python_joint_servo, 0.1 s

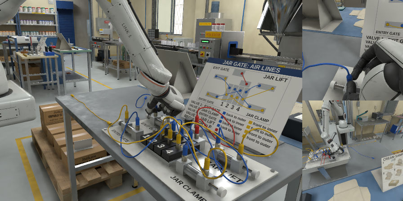R joints 39 45 105 -83 -55 105, 616 -174 60, 7 59 -81, 99 -11 1, 0, tips 27 52 154, 26 79 156, 9 64 89, -15 61 79, -31 59 72. Torso joints 582. Base. Camera -2 -849 390, 63 72 -29, 76 -65 2
arm.servo_j([0.683, 0.792, 1.824, -1.451, -0.964, 1.832])
arm.gripper.move(0.000)
arm.move_thumb(0.027, 0.052, 0.154)
arm.move_index(0.026, 0.079, 0.156)
arm.move_middle(0.009, 0.064, 0.089)
arm.move_ring(-0.015, 0.061, 0.079)
arm.move_little(-0.031, 0.059, 0.072)
torso.move(0.582)
base.move(0.000, 0.000, 0.000)

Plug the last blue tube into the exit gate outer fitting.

arm.servo_j([0.683, 0.791, 1.828, -1.451, -0.961, 1.830])
arm.move_thumb(0.027, 0.051, 0.154)
arm.move_index(0.026, 0.080, 0.156)
arm.move_little(-0.031, 0.059, 0.073)
